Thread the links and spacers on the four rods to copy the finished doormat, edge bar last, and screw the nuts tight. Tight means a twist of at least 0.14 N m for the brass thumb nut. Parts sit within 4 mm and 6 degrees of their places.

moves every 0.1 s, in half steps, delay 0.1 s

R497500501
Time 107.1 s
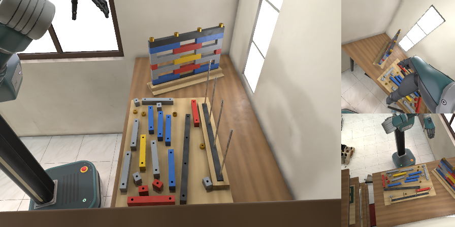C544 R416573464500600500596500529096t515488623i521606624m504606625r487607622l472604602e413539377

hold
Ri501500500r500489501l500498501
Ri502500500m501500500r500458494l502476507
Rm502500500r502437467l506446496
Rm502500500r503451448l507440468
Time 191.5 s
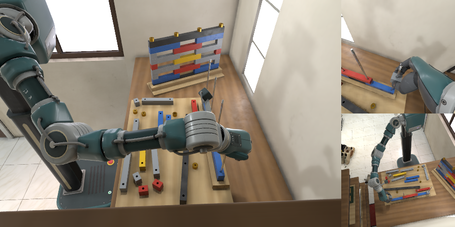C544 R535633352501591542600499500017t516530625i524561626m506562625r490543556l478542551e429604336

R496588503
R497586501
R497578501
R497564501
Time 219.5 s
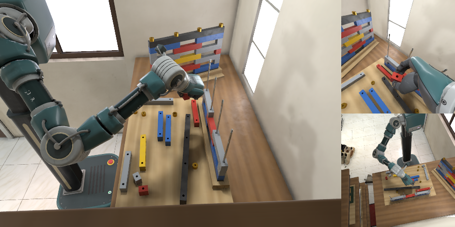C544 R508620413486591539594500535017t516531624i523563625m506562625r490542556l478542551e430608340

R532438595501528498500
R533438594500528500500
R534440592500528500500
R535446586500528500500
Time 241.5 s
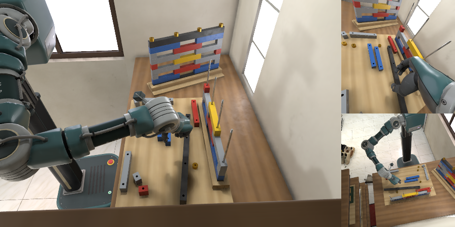C544 R490641370478597507562508578033t515523624i524571625m507571626r490540566l478539559e412587317

R463512452509462509500
R463510452507460508500
R463512452507460508500
R463512452507460508500
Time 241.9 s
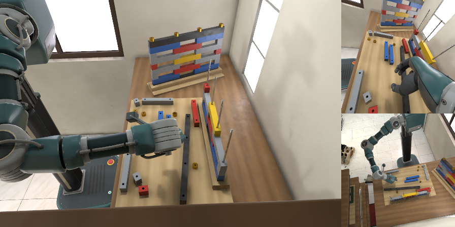C544 R482644359471596505537506593033t515523624i524571625m507571626r490540566l478539559e411588317

R462512454506462510500
R464512457506462510500
R471512466507460508500
R477510471507460508500
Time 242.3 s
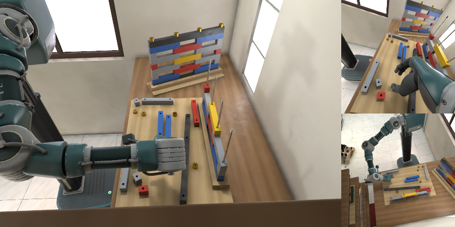C544 R475647350465593501510502599033t515523624i524571625m507571626r490540566l478539559e414590319

R482512479506462510500
R480522478505468507500
R472550468503480504500
R468572462
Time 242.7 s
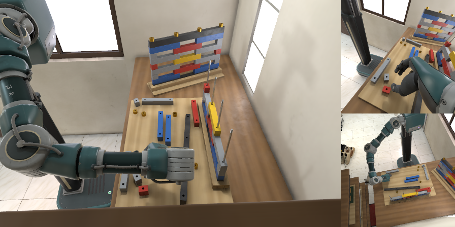C544 R471653344461592497488498599033t515523624i524571625m507571626r490540566l478539559e418594322

R476574473
R490554490
R496528500
hold
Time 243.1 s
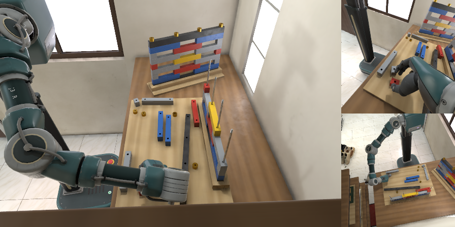C544 R469664340460592497488498599033t515523624i524571625m507571626r490540566l478539559e417598324

hold
hold
R498512504
R498528504500498500500
R496540503
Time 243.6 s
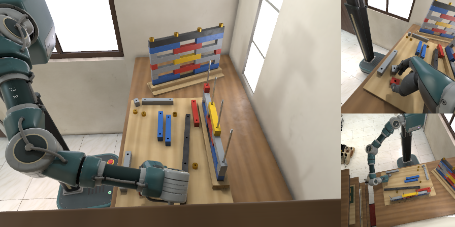C544 R469666340460592496487498599033t515523624i524571625m507571626r490540566l478539559e418599325

R497540501t500503500i500497500m500496500
R496532503t500505500i500495500m500494500
R497520501498500499500i500495500m500494500
R497510501t500504500i500495500m500494500
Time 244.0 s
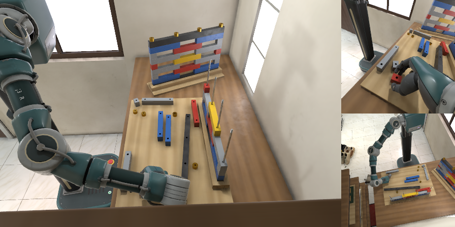C544 R469674341460592496487498599025t515526624i524567625m507566626r490540566l478539559e420603328

Rt500504500i500495500m500494500
Rt500504500i500495500m500494499
Rt500502499i500498499m500498498
R497494501t500509497i499496498m499496497r500500498l501500499
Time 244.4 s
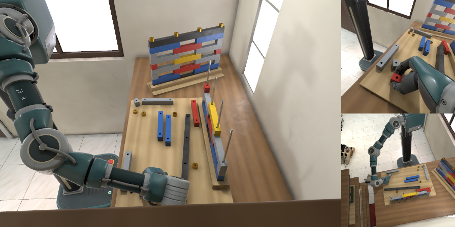C544 R469675340460592496487499599019t515528625i524563626m507562626r490540566l478539559e420603328

R497478501t501516495i499494498m499493497r500500497l501500497
R498458504t501518495i499493498m499492497e495478484
R506434506r500500497l501500497e499468481
R517420507500504500500i498492498m500491497r500500497
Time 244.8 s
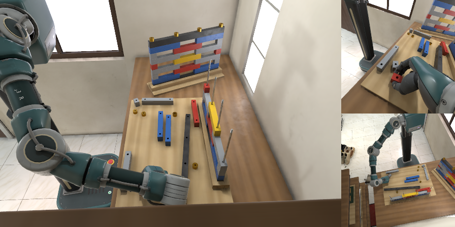C544 R469669341460592496487499599017t515530624i524563625m506562625r490540563l479539556e419599325

R522432505500518500500r500500497l500500498
R522452505500532500500r500500497l500500498
R527458506500538500500
R537452507500540500500i499492497r500501497l500501498
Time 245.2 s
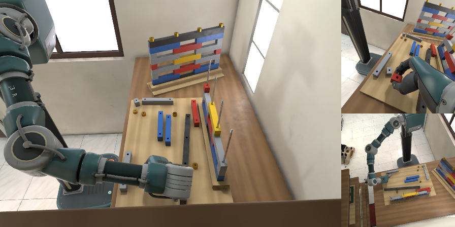C544 R474657341460592501502499600017t515530624i523562626m507562626r491540560l479539554e417594322

R543446510500540500500
R543446510500540500500
R541446509500540500500r499501499l500501499
R543446510501540498500
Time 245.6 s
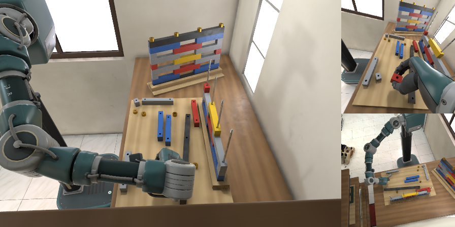C544 R483646343462591513530499595017t515530624i523562625m507561626r491541557l479540552e417591321

R543446510501540498500
R542444507500540500500r500501499l500501499
R541446509500538500500
R541446509501540498500
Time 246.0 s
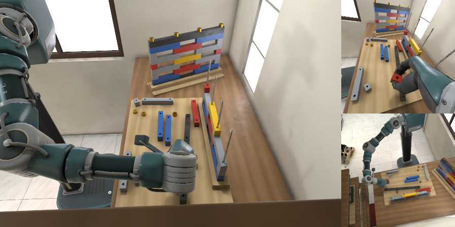C544 R492635345466591524555499583017t515530624i523562625m507561626r490542556l478542551e416588319

R540446511501540498500
R541444509500540500500e498478492
R542446512498540499500
R541446509498540499500
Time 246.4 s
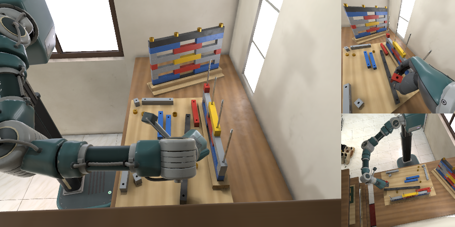C544 R502624347474591532576499564017t515530624i523562625m507561626r490542556l478542551e416584317

R540446511500540500500
R541446509501540498500
R538448510501540498500
R535450510500540500500
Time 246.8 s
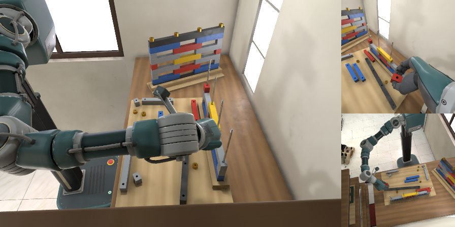C544 R511613349484591538591499540017t515530624i523562625m507561626r490542556l478542551e416581317

R531458510500540500500
R529464509498538499500
R532464508498534499500
R541464509501528498500
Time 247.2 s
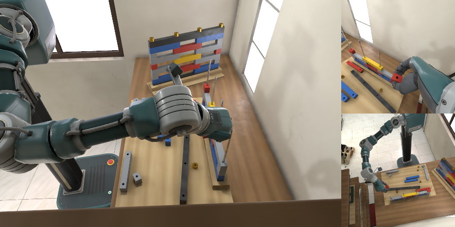C544 R519605350495591541599499514017t515530624i523562625m507561626r490542556l478542551e417579317

R557472509501518498500
R569484508
R559498510
R537510507
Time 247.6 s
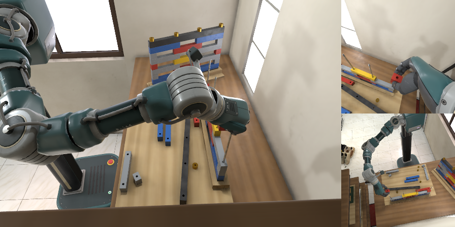C544 R531600351500591542600499503017t515530624i523562625m507561626r490542556l478542551e429581325

R512510502
R500504500
hold
hold
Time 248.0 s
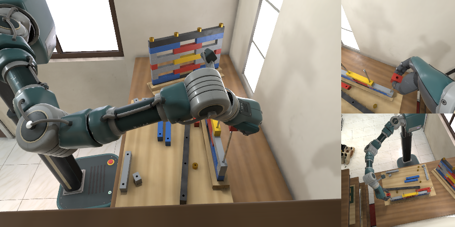C544 R535602352500591542600498503017t515530624i523562625m507561626r490542556l478542551e431582326

hold
hold
R498504504498496499500
R498510504496492498500
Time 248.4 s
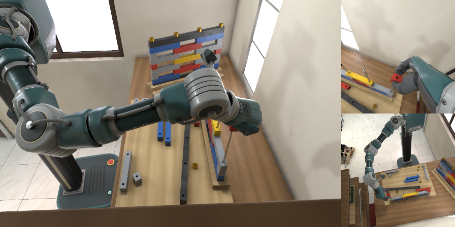C544 R535602352500591541600498504017t515530624i523562625m507561626r490542556l478542551e431582326

R498512504498492499500
R498512504
R497514501
R496516503
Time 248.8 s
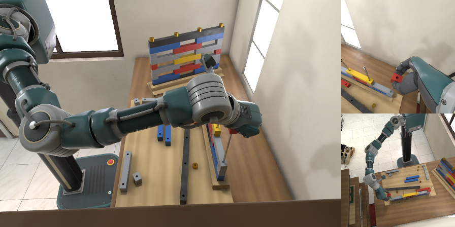C544 R535606352499591540600498508017t515530624i523562625m507561626r490542556l478542551e431583327

R496514503
R496514503
hold
hold
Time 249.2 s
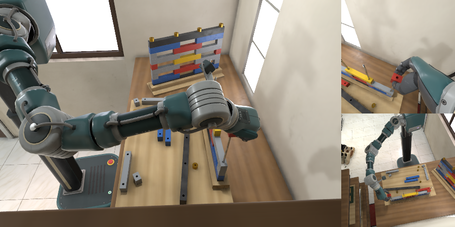C544 R535609352499591540600498508017t515530624i523562625m507561626r490542556l478542551e431584327

hold
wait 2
R497518501
R497542501
R496568503e496518503
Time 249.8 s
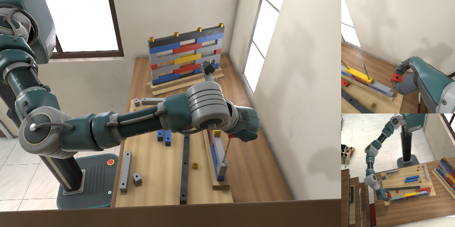C544 R535611352499591540600498508017t515530624i523562625m507561626r490542556l478542551e430586327

R496582503
R496594503
R496594503
R496586503i500493498m499491496r500501500
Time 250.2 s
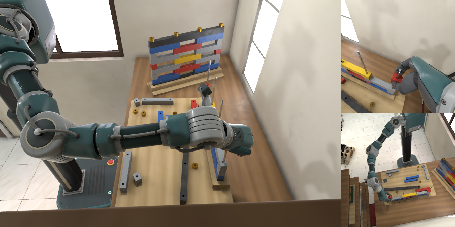C544 R535629352499591541600498508017t515530624i523562625m507561626r490542556l478542551e429591328

R497574501
R496554503
R496534503t501512497i499495499m500493497
R496516503t500504499i499498499m500498499
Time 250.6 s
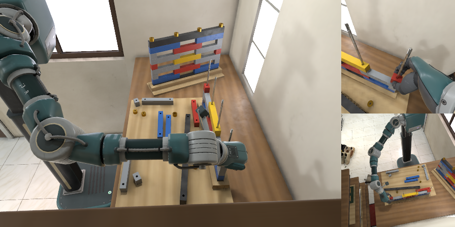C544 R535643352499591541600498508017t515530624i524562625m506561626r490543556l478542551e429596331

Rt500499500i500501500m500501500
R497500501t500499500m500501500
Rt500499500i500502500m500502500
Rt500498500i500502500m500502500
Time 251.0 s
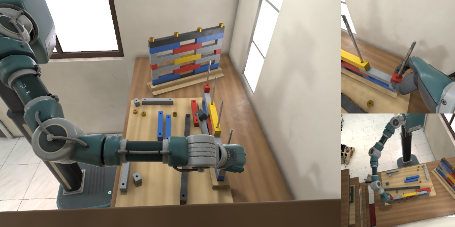C544 R535645352499591541600498507021t515528624i524564625m506563626r490543556l478542551e429597331

Rt500494500i500506500m500507500r500499501l500499501
Rm500507500r500500503
Rt500497500i500504500r500499504l500499504
Rr500497504l501497505
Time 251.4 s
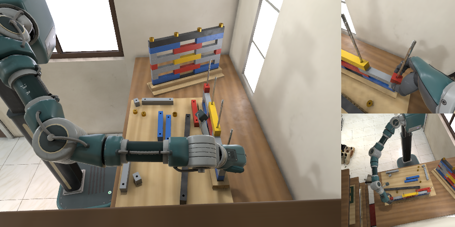C544 R535645352499591541600498507032t515522624i524569625m506570626r490542558l478541552e429597331

R496490498r500498506l501498506
R497474489
R498460483494500499500r500501503l500501503
R497462480482502499500r500500502l500500501
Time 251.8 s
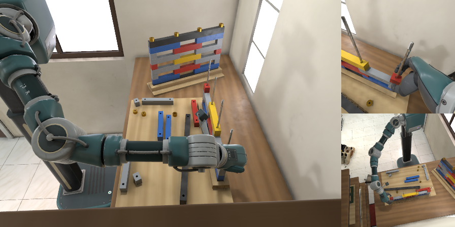C544 R535642350499592540600498507033t515522624i524570625m506571626r490540564l479539558e429595330

R497470480470504500500l500500501
R496476477463506500500
R484478480463506500500
R454480484472504501500
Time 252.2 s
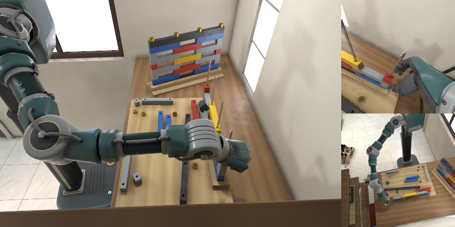C544 R535637345500598520600499505033t515522624i524570625m506571626r490540566l478539559e428590327

R423484494484502500500e440462447
R400490511
R403494531498494499500
R427500549500480500500
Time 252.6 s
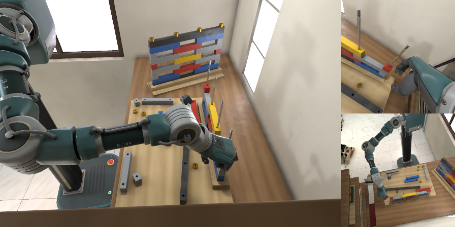C544 R519634344500600510600500503033t515522624i524570625m506571626r490540566l478539559e413581315

R454506566500468500500
R463512587500462500500
R461514604498460499500
R457512611499460497500
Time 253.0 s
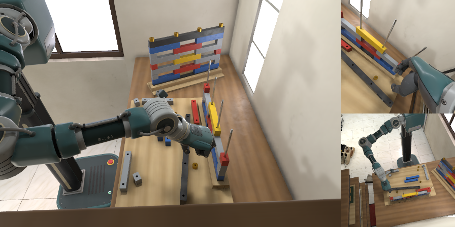C544 R509636359499600508597499525033t515522624i524570625m506571626r490540566l478539559e411581315

R456512608499460497500
R456514608498460499500
R458514609498460499500
R458512609501460498500
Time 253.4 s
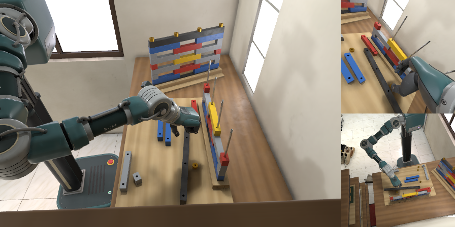C544 R501639381498600506586498552033t515522624i524570625m506571626r490540566l478539559e415586318

R459512608499460497500
R457514607498460499500
R458514609498460499500e537534536
R458514609499460497500
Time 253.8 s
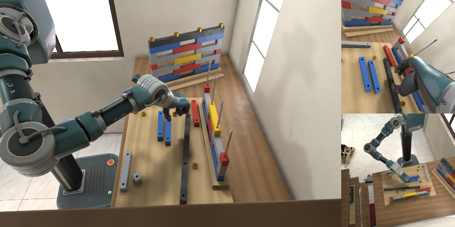C544 R493642403498600505568498574033t515522624i524570625m506571626r490540566l478539559e422594325

R457514607499462497500
R456514608498462499500
R456514608498460499500
R458514609499460497500
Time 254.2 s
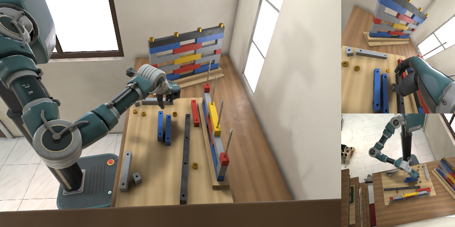C544 R484645425498600503544498590033t515522624i524570625m506571626r490540566l478539559e430602336

R458514605499460497500
R463512596499460497500
R465514584498462499500
R472518567498466499500
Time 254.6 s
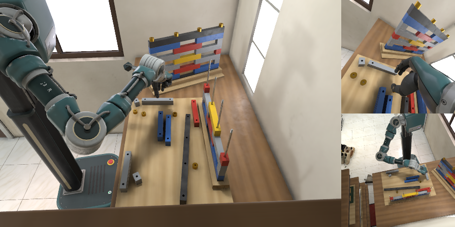C544 R477648445500600501517499599033t515522624i524570625m506571626r490540566l478539559e438608350

R477532554498474499500
R480558548501486498500
R481574542
R486570525
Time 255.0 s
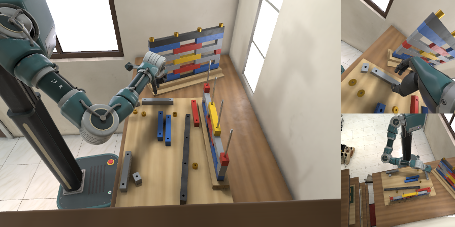C544 R473657457500600501501499600033t515522624i524570625m506571626r490540566l478539559e440613359

R492550510
R497526501
R499506502
hold
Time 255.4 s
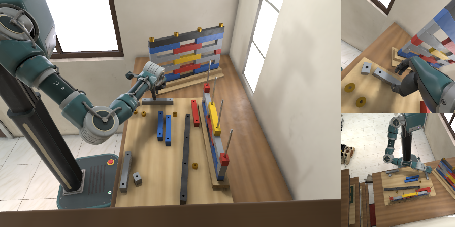C544 R472666459500600501502499600033t515522624i524570625m506571626r490540566l478539559e438616361

hold
R497512501
R497528501
R497542501
R496542503t500503500i500497500m500496499
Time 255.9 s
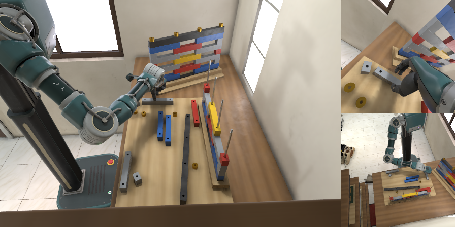C544 R472669459500600501502499600033t515522624i524570625m506571626r490540566l478539559e437618361

R496534503t500505500i500495500m500494499
R496522503i500495500
R497512501t500504500i500495500m500496500
Rt500504500i500495500m500496500
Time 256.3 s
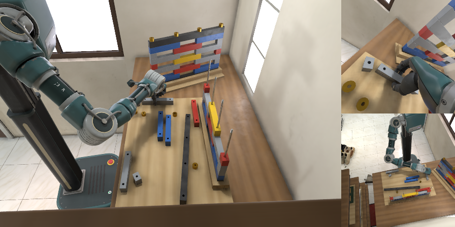C544 R472676459500600501502499600023t515527624i524565625m506565625r490540566l478539559e436619362

Rt500504500i500495500m500496500
Rt500499500i499499500m500496500
Rt500505499i499497499m500498499
Rt501513497i499494498m500496498r500500497l501501498
R500500500t502519494i499492497m500494497
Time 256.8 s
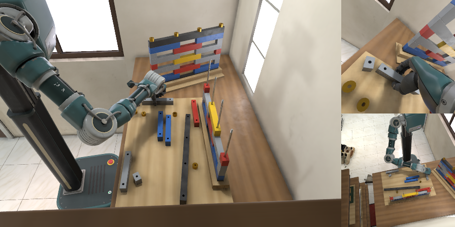C544 R472676459500600501502499600018t515529624i524562625m506562625r490540565l479539559e436619362

R500500500r500500497l501500497
Rt501517495i498490497m499492497r500500497l500500498
Rl500500498
Rr500500497l500500498
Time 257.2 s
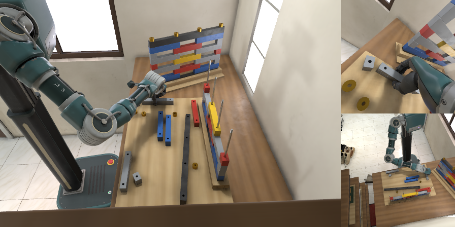C544 R472676459500600501502499600017t515530624i524562625m506562625r490540561l479540555e436619362

hold
R497488501r500500497l500501498
R497470501
R503446499r499501498l500501498e519476490
R512424495
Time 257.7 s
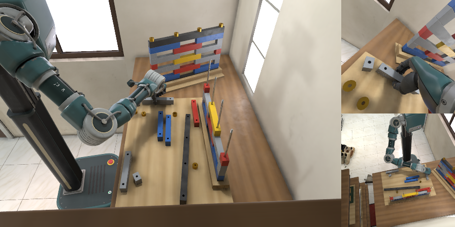C544 R472672459500600501502499600017t515530624i523562625m506562625r491540558l479541553e437617361

R521422491500508500500
R522440489500524500500r500501499l500501499
R523452488499536502500
R532448483500540500500
